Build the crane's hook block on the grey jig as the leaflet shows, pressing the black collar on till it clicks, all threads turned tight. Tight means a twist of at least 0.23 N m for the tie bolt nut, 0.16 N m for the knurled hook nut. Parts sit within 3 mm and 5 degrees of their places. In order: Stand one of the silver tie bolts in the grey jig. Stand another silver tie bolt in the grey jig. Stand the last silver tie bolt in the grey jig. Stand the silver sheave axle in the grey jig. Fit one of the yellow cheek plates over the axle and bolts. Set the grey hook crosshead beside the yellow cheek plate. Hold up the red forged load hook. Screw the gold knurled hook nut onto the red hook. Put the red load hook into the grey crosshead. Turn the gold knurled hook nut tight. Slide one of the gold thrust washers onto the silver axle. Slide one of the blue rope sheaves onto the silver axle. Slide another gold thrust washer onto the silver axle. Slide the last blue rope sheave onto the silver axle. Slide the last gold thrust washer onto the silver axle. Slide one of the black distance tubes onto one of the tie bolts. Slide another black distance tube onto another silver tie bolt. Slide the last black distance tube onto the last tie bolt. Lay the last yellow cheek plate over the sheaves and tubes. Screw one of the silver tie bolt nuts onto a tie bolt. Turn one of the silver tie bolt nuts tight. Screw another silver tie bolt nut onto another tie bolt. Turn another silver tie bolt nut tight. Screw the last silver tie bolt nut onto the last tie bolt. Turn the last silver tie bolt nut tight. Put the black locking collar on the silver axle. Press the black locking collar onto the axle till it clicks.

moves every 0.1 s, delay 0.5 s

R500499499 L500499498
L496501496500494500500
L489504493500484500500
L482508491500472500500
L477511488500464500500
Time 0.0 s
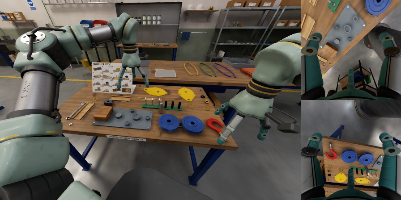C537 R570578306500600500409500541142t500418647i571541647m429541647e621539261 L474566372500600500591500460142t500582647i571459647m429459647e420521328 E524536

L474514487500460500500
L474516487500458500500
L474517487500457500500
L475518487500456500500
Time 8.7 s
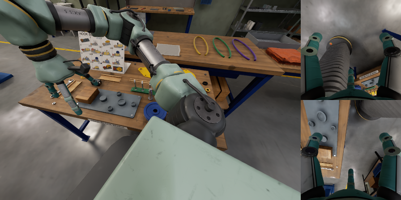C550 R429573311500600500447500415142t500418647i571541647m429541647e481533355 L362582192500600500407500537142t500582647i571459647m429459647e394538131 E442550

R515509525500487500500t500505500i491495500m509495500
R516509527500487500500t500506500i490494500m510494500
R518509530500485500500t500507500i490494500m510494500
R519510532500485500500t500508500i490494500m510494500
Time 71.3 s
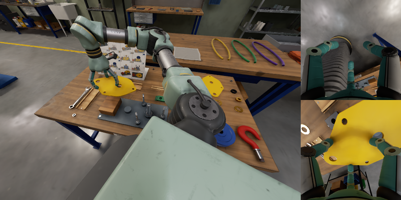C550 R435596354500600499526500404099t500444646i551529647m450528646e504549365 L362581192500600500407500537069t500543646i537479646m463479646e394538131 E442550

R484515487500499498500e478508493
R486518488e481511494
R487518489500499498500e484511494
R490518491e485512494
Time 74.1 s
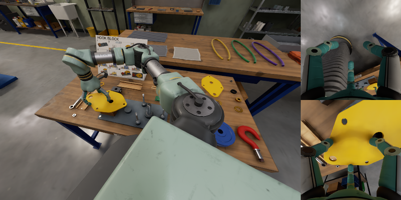C550 R422617345500600500530500405099t500444646i551529647m450528646e491562361 L362581192500600500407500537069t500543646i537479646m463479646e395538130 E442550

R502507499
R502507499
R502510499500500500500t500547487i441466471m558467472
R502507499t500535494i453473484m547474485
Rt500509501i482490500m517491501
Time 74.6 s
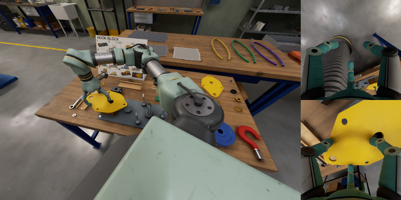C550 R422618345500600500531500405099t500444646i551529647m450528646e491562362 L362581192500600500407500537069t500543646i537479646m463479646e395538131 E442550

Rt500490501i506504500m493505501
Rt500487500i509506499m489507500
Rt500485499i511508499m487509499
Rt500489498m490506498
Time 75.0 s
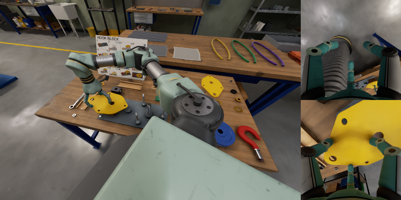C550 R422622345500600500531500405099t500443646i551529647m450528646e491565361 L362581192500600500407500537069t500543646i537479646m463479646e395538131 E442550

Rt500497499i502501499m498502499
Rt500502500i499499500m501499500
L502498499
hold
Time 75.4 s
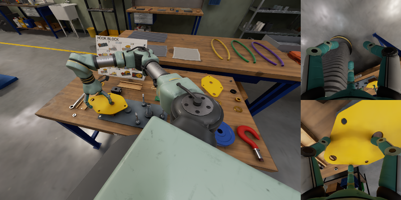C550 R422622345500600500531500405114t500434647i556532647m444532648e490565362 L362581192500600500407500537069t500543646i537479646m463479646e394538131 E442550

hold
Rt500501500
hold
hold
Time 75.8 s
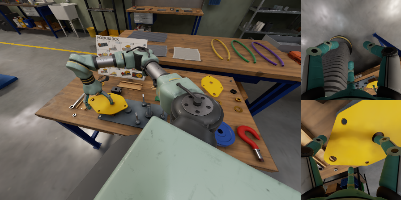C550 R422622345501600500531499405124t500429646i560535646m439535646e490565362 L362581192500600500407500537069t500543646i537479646m463479646e394538131 E442550

hold
R501486500
R501472500
R501455500
R502446500
R502445500
R502450500
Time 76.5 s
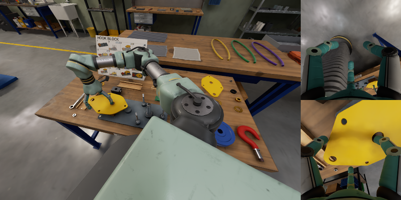C550 R422622345501600500531499405122t500431646i560534647m440535647e490565362 L362581192500600500407500537069t500543646i537479646m463479646e395538131 E442550

R502465500
hold
hold
hold
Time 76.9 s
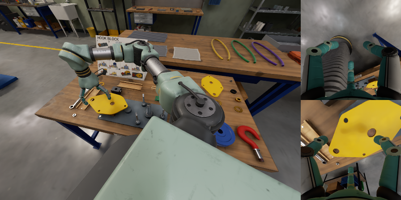C550 R422609345501600500531500405122t500431646i560534647m440535647e490559362 L362581192500600500407500537069t500543646i537479646m463479646e395538131 E442550

R501499500
hold
hold
hold
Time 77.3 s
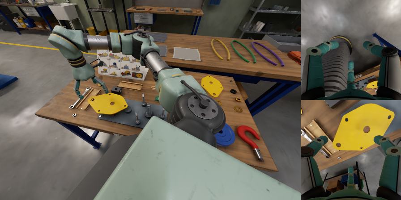C550 R422599345501600500531499405122t500431646i560534647m440535647e490551362 L362581192500600500407500537069t500543646i537479646m463479646e395538131 E442550

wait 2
B500501498
B501503493
R501499500 B503506484
B506509475
B507513466
B509516458
B510519450
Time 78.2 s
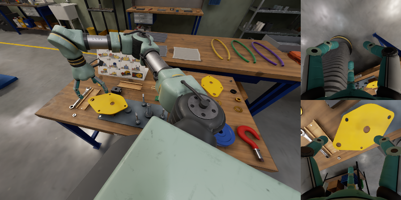C550 R422599345501600500531499405122t500431646i560534647m440535647e490550362 L362581192500600500407500537069t500543646i537479646m463479646e395538131 E442550

B512521443
B514523436
B516525430
B517527425
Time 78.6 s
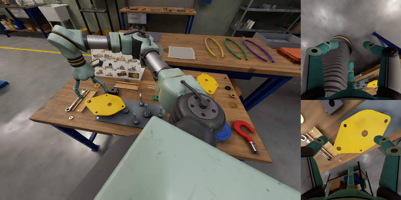C550 R422599345501600500531499405122t500431646i560534647m440535647e489550361 L362581192500600500407500537069t500543646i537479646m463479646e394538131 E442550

B517529420
B518530416
B519531414
B520532413
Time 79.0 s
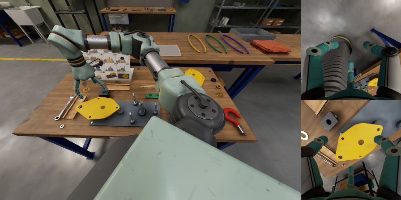C550 R422599345501600500531499405122t500431646i560534647m440535647e489550362 L362581192500600500407500537069t500543646i537479646m463479646e394538131 E442550

B520532411
B520532411
B519532412
B519532414
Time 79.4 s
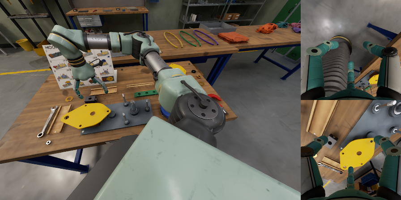C550 R422599345501600500531499405122t500431646i560534647m440535647e490550362 L362582192500600500407500537069t500543646i537479646m463479646e394538131 E442550

B518530416
B518529420
B517527424
B516526430
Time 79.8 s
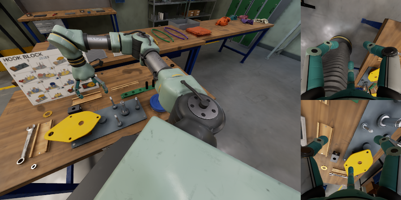C550 R422599345501600500531499405122t500431646i560534647m440535647e490550362 L362582192500600500407500537069t500543646i537479646m463479646e395538132 E442550

B514523436
B512521443
B510519449
B509516457
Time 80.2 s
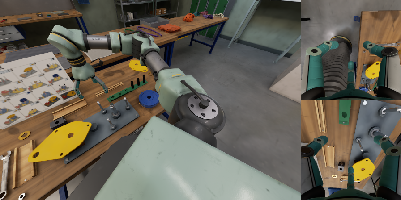C550 R422599345501600500531499405122t500431646i560534647m440535647e490550362 L362582192500600500407500537069t500543646i537479646m463479646e395538131 E442550

B507513465
B505509474
B503506483
B502503492
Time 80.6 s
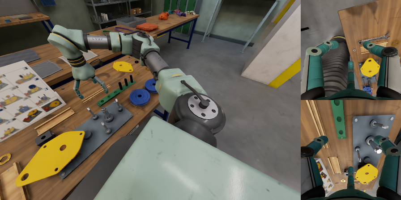C550 R422599345501600500531499405122t500431646i560534647m440535647e490550362 L362582192500600500407500537069t500543646i537479646m463479646e395538131 E442550

hold
hold
E501500
E513500
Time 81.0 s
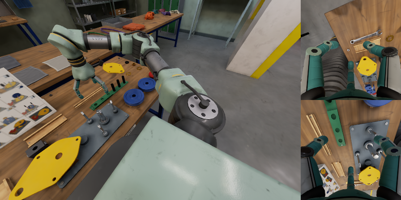C550 R422599345501600500531499405122t500431646i560534647m440535647e490550362 L362582192500600500407500537069t500543646i537479646m463479646e395538131 E442550

E539500
E573500
E607500
E633500
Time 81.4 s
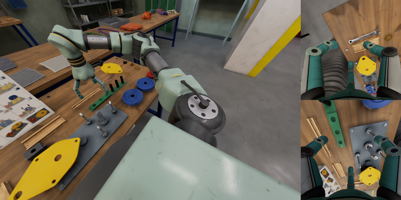C550 R422599345501600500531499405122t500431646i560534647m440535647e490550362 L362581192500600500407500537069t500543646i537479646m463479646e395538131 E442550

E646500
E643500
E626500
E596500
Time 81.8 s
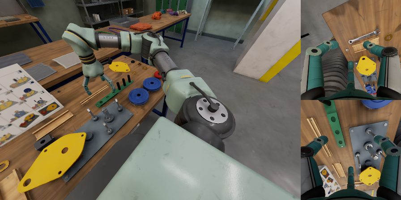C550 R436599353501600500520499402122t500431646i560534647m440535647e505550362 L359581208500600500412500547069t500543646i537479646m463479646e384538144 E449550

E559500
hold
hold
hold
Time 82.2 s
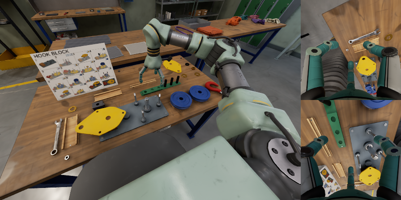C550 R512599367500600499465499406122t500431646i560534647m440535647e575550338 L369581285500600500450500587069t500543646i537479646m463479646e356538217 E481550

hold
hold
hold
R494490496502495501500t500504500i496498500m504498500 L512504500499498498500
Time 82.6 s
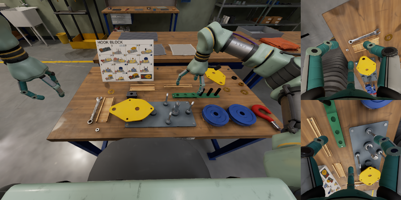C550 R556599355500600499437499423122t500431646i560534647m440535647e606550307 L394581324500600500481500598069t500543646i537479646m463479646e360538263 E499550

R486481493503489501500t500511500i490494500m510494500 L524510502499496497500
R473474488505482502500t500511500i490494500m510494500 L539519504498493494500
R462473483506477503500t500508500i490494500m510494500 L548526505498491493500
R450478478507472504500t500505500i490494500m510494500 L554531506498490491500
R442484475507469506500t500504500i490494500m510494500 L556535506498490491500
R437492473507468506500t500505500i490494500m510494500 L556536506498490490500
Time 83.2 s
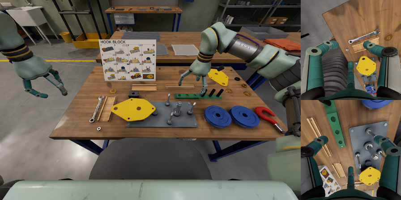C550 R557599354500600499436499423120t500432646i559534647m441534647e607550306 L396582325500600500482500598069t500543646i537479646m463479646e361538265 E500550

R435500472507467507500t500507500i489494500m511494500 L555538506498489490500
R435509472506467508500t500508500i495498500m505498500 L554539505499489490500
R436517473505467509500t500512500i495498500m505498500 L554540505499489490500
R440527475504467509500t500501500i498499500m502499500 L552539505499489490500
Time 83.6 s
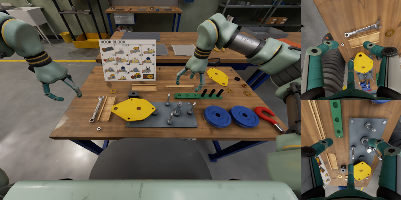C550 R547591350497600505454503411093t500444646i547527647m453527647e604546307 L409589327507600498474504596070t500543646i537479646m463479646e363541272 E500550

R445536477504467509500t500510498i483490495m517490495 L550537505499490490500
R454546480503468510500t500503500i499499500m501499500 L543532504500491492500e513523518
R464551484502469510500t500504501 L535525503500493493500
R477549489501473509500t500501501 L523515501
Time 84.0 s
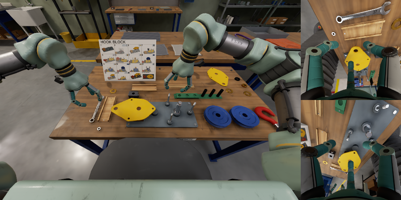C550 R526590342488599510488508401071t500451646i535520647m464520647e597548312 L426601329517599497464509593070t500543646i537479646m463479646e367548281 E500550

R487542493501478507500
R495527496
R498514498
R500504499501498501500
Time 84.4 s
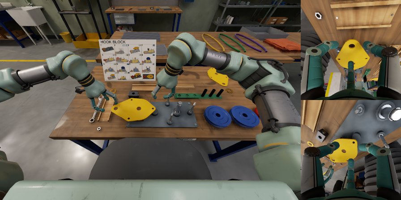C550 R508600335475597507523513403050t500461646i526515645m474515645e589558316 L442613331527596499455514588070t500543646i537479646m463479646e372557287 E500550

hold
hold
hold
hold
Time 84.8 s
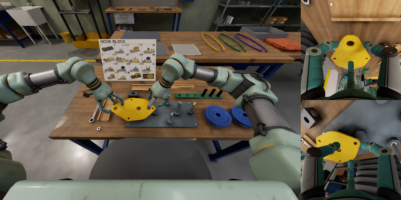C550 R501614332467594500546516413060t500462647i532519647m467519647e588570315 L448617332531595500452516586070t500543646i537479646m463479646e373559290 E500550

hold
L501499500
hold
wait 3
R501501499 L501501498
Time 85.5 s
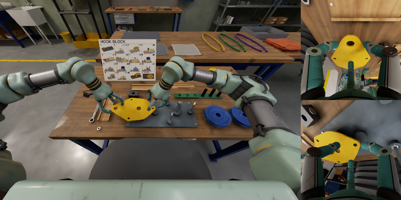C550 R501615332466594500547517414060t500462647i532519647m467519647e588571315 L448617332531595500452516586070t500543646i537479646m463479646e373559290 E500550

R501504498 L501503498
R501506498500499500500 L501506497501499501500
R501507498 L501507498
R501508498 L502508498
R501510498 L502510498
R500513499 L502512498
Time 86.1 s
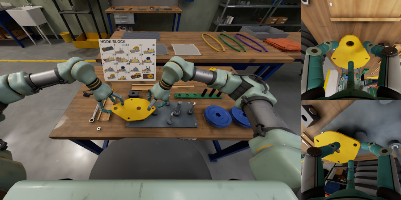C550 R501615332466594500547517414060t500462647i532519647m467519647e588571315 L448617332531595500452516586070t500543646i537479646m463479646e373559290 E500550

R500514499 L502514498
R500511499 L501510499
R499506499500500500500 L502505499
R496502499 L505501499
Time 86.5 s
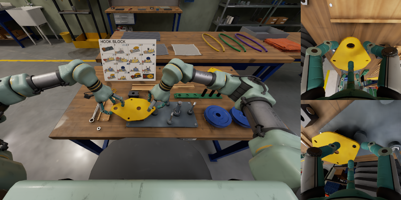C550 R501618332466594500548517414060t500462647i532519647m467519647e588572315 L448619332530595501451515586070t500543646i537479646m463479646e373560290 E500550

R491501499 L510500499
R487501499 L514500499
R485501499 L515500500
L512500499
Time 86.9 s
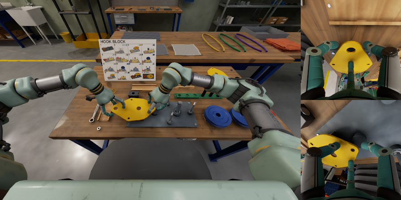C550 R501622332466594500548517414060t500462647i532519647m467519647e588575314 L448624331530595501451515586070t500543646i537479646m463479646e374563290 E500550

Lm499500501
R497500498
Ri495497499 Lm500500501
Ri494497499 Lt500493499i491504499m505503500
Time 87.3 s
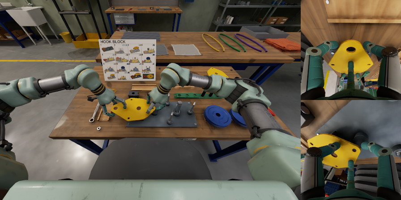C550 R499622332466594499548517414059t500462647i532519647m468519646e586575315 L450624332530595501451515586069t500543646i537479646m463479646e375563291 E500550

Ri493496498m498501501 Lt500488498i485507497m511507498
R499499498i492496498 L503498498t500485497i482509496m514508497
R499496498 L502495499t500487498i484507497m512507498
R499493499t500502500i494497499m501500501 L502492499t500489498i487506497m509506498
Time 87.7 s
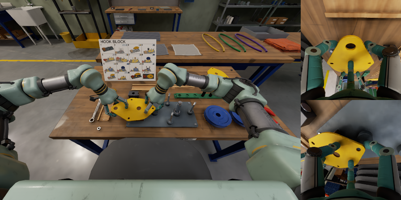C550 R496622332466594499548517414063t500462647i537521647m468519646e584575316 L453624332531595501451515586071t500545647i540478647m465480646e376564293 E500550

R499490499t500507499i490494498m508496499 L503490499t500492499i490504498m504502500
R499489498t500512497i483490495m515492496 L503489498t500494499i493503499m499500501
Rt500498500i494497499m499501500 Lt500496500i495503499m496498502
Ri493497499m493504501 Li496502499m494497502
Ri493496499m489507503 L502494499t500496499i496502499
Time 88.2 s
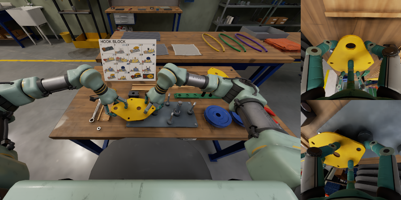C550 R496622332466594499548517414063t500462647i537521647m467519646e584575316 L453624332531595501451515586067t500545647i539479647m469482645e376564292 E500550

Ri491494498m495503501 Lt500497499i497501499m499499500
Ri490493498m499501500 Lt500494499i494503499m503502499
R500493499i489493497 L502493499t500490499i489506498m508504498
R500482499i488492497m502500500 L502482499t500485497i482510495m513508496
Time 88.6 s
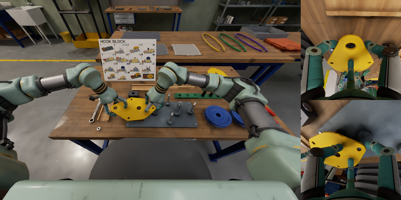C550 R496621331466594499548517414056t500467646i538522647m473515645e584574316 L453622331531595501451515586068t500546647i539479647m469482646e376563292 E500550

R500469499i487492496 L502469499t500483496i479512494m514508495
R501458499i486491496 L504457499t500487497i484509496m506503498
R504454499i485491496m502500500 L507452499t500491499i489508498m496497502
R516456499i484490495 L520454498t500493499i492507498m490494504
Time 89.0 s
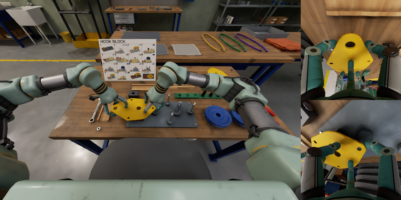C550 R496621331466594499548517414065t500462646i538523648m466519647e584574316 L453622331530595501451515586071t500546647i541478647m468481646e376562292 E500550

R529460499i483490495 L533459499t500495500i494506499m489494504
R543468499i483490495m503501500 L547466499t500495499i494504499
R552474499i482490494e538487482 L555472499t500495499i494502499
R556480499m504501500e543491477 L559478499t500494499i492502499m500500499
